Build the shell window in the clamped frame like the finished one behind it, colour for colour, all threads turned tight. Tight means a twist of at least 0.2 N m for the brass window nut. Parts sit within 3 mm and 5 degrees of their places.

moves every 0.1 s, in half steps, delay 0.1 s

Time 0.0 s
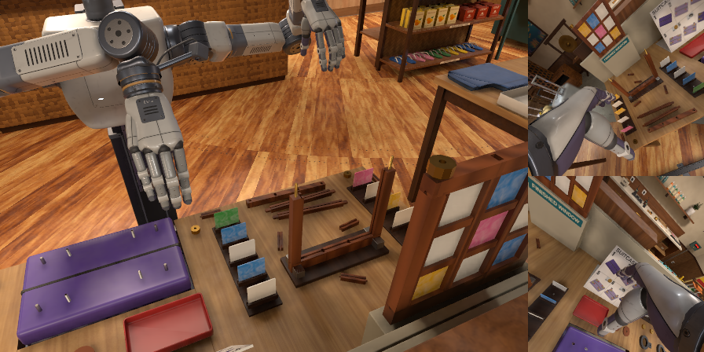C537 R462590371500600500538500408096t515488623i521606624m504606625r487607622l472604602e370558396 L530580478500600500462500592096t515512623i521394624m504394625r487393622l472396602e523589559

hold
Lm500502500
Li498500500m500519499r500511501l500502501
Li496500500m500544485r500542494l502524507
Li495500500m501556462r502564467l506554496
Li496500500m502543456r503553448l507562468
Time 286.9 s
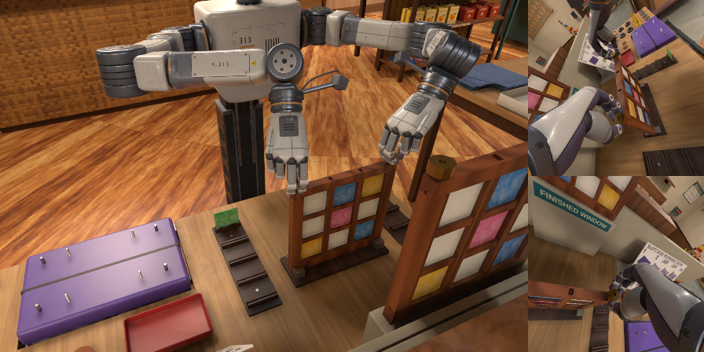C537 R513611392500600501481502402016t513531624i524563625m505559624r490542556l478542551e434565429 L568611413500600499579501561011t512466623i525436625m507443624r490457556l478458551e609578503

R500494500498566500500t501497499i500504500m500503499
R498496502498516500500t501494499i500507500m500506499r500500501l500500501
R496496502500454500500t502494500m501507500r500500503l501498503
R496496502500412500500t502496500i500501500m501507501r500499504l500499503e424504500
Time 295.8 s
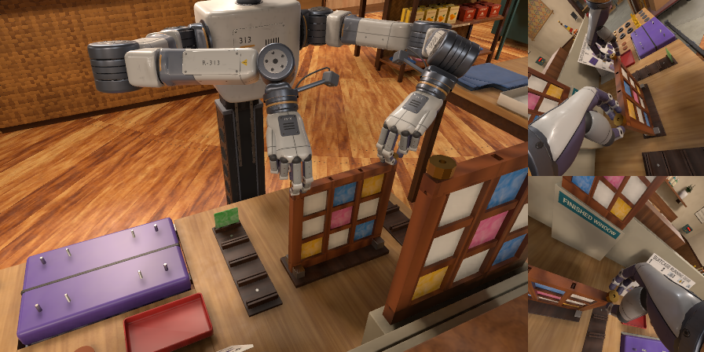C537 R513610392500600500518500402032t515522625i525569625m505569625r490542558l478541552e426564430 L567610414500600499579501561032t514476624i523426626m505433625r490458558l478459552e609578504

Rt500499500i499502500m501502500r500499506l501498504 Lt501502500m501494500r500501506l501501505
Rt500501500l500499504 Lm501501500l500500503
Rr500499505l501499504 Lr500501505l500500503
Rt500501500l501500503 Ll500500502
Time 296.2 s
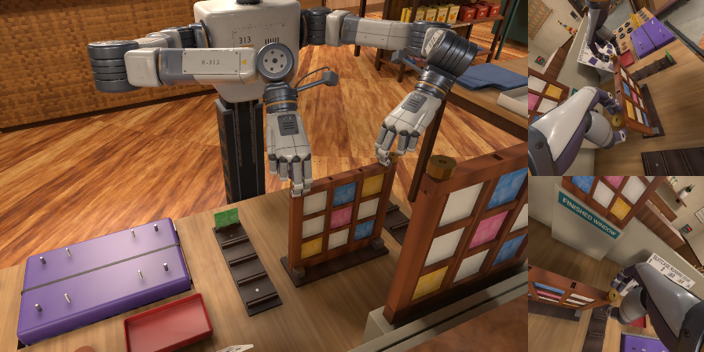C537 R513611392500600500518500402035t515522624i524571625m506571625r490541564l478539558e426564430 L567611414500600499579501561036t515478624i524428626m506428625r490459564l478460557e610578504

Rr500500502 Lr500500502
Rl500500501
Lr500500501l501500501
hold
Ll501501501
hold
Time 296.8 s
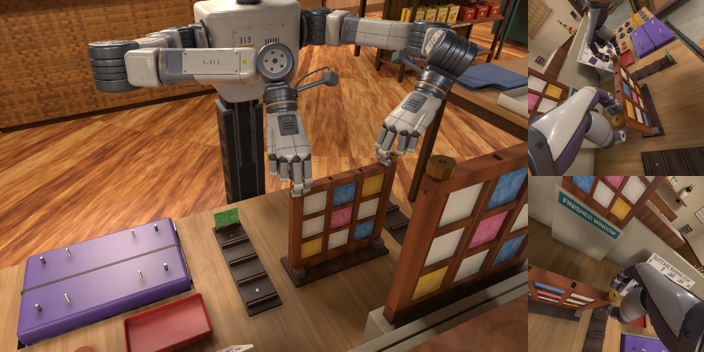C537 R513610392500600500518500402034t515522624i524571625m506571625r490541566l478539559e426564430 L567611414500600499579500561035t515478624i524428626m506429625r490460566l479461560e610578504

R500500500
R502502498
hold
R502502498
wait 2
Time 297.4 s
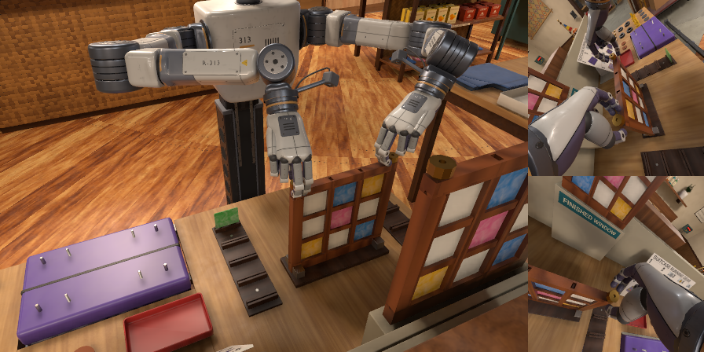C537 R513611392500600500518500402034t515522624i524571625m506571625r490541566l478539559e426564430 L567611414500600499579500561035t515478624i524428626m506429625r490460566l479461560e610578504

R500476500 L500478500
R494452500500498500500t500494500i500506500m500506500e493476507 L494456502500496500500t500506500i500494499m500493500
R466436501500488500500t500482500i500518500m500518500e461472513 L469444519500488500500t500518500i500482499m500482500
R430440504500480500500t500471500i500529500m500529500e421484521 L439448537500478500500t500529500i500471500m500473501
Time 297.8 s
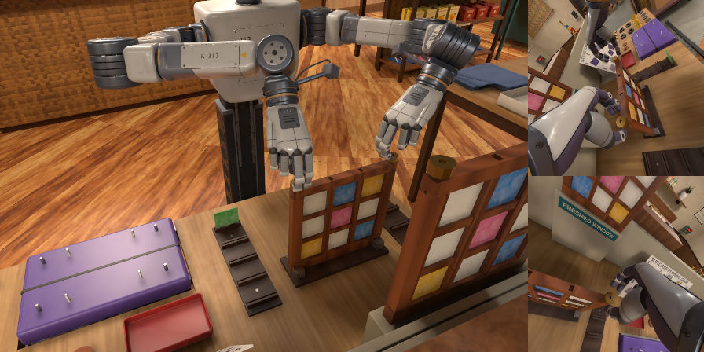C537 R512604392500600500521500402046t515517625i524577625m506577625r490541566l478539559e424561431 L565604415500600500577500564047t515484624i524422625m506422625r490460566l479461560e610575504

R404444506500476500500t500474499i499526499m500529500e398494529 L416454551500472500500t501526500i500475500m500472500
R398450505500476500500t500481498i499515499e396502533 L404460556500468500500t501518499
R420462503502480500500i499506499e422502529 L406466556502468500500t500508498i500494498
R452476502502486500500i500504499 L414468551502470500500
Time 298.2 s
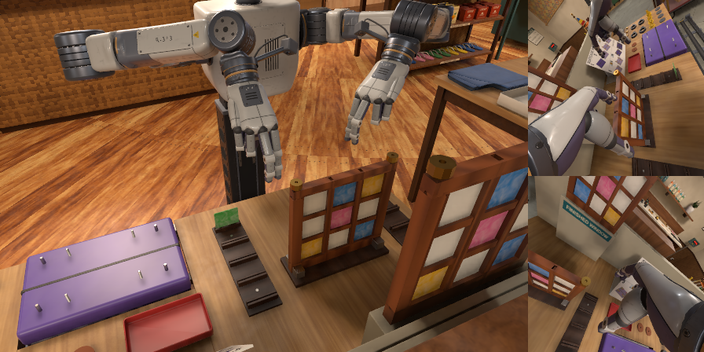C537 R494594393500600500535500406096t515489623i523603625m506606625r490541566l478539559e405561437 L548596426501600499563500578096t516510624i524397625m506394625r490460566l479461560e611567508

R480490502 L435476540502478500500
L460486525500486502500i500497499
L483494511
hold
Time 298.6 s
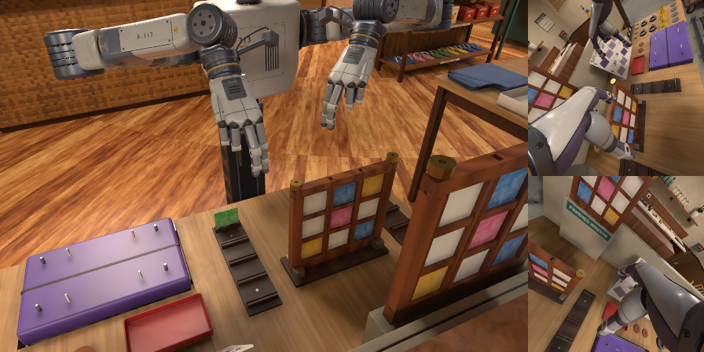C537 R491593393500600501538500408096t515488623i523606624m506606625r490541566l478539559e403561438 L538593432500600500554500584096t515512623i524396625m506394625r490460566l479461560e610563508

hold
hold
hold
hold
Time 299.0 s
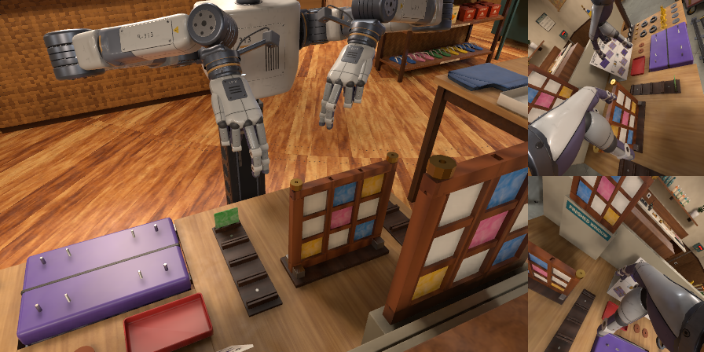C537 R491593393500600501538501407096t515488623i523606624m506606625r490541566l478539559e403561438 L538593432500600500554500584096t515512623i524395624m506394625r490460566l479461560e610563508

hold
hold
hold
hold
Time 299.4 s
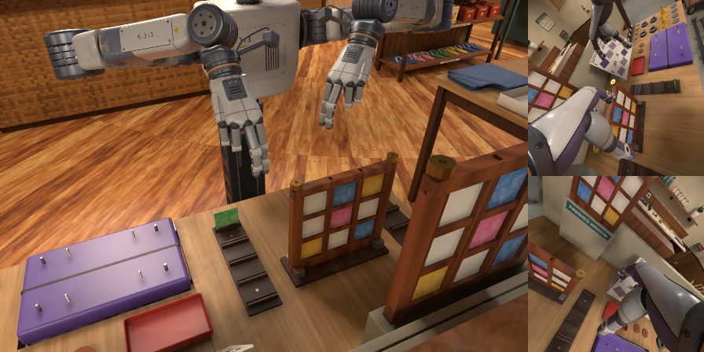C537 R491593393500600501538501407096t515488623i523606624m506606625r490541566l478539559e403561438 L539593432500600500554500584096t515512623i524395624m506394625r490460566l479461560e610563508

done
